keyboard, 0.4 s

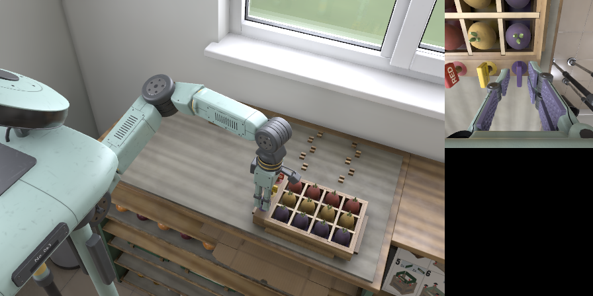R 123 926 733, -1 100 0, -45 0 -89, 30. Base. Camera 1014, 0 70 71, 100 0 0

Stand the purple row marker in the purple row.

> d14 r42 s18
